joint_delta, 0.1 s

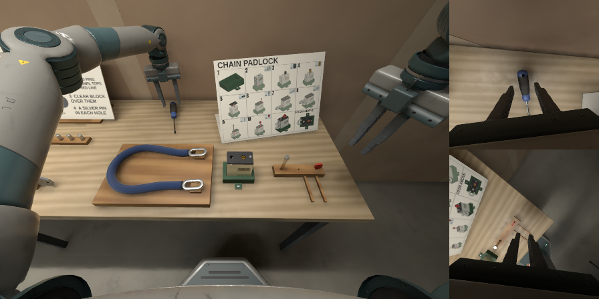R joints 132 67 -111 132 -67 93 -56, 410 -339 202, 0 0 -100, -87 -49 0, 22. L joints 100 20 -117 49 -67 79 -142, 799 245 56, 0 0 -100, 22 -97 0, 56. Torso joints 637. Base. Head 0 50. Camera 133 -1 517, 64 0 -77, 0 -100 0

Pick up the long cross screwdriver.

L500501500502500500501500
